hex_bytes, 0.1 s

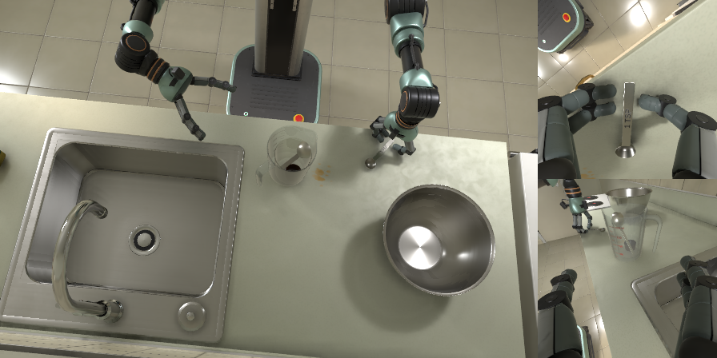R -97 982 510, 82 34 -46, -49 0 -87, 126, tips 0 -75 145, 12 74 146, -12 73 147. L 374 1115 487, 0 100 0, 73 0 -68, 25, tips 0 22 130, 12 -20 130, -12 -20 130. Camera 1284, 4 95 32, 100 -4 0

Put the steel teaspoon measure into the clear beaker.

800800800800800800000800800800800800800800800800800800800800800800E1A800800800800800800800800800
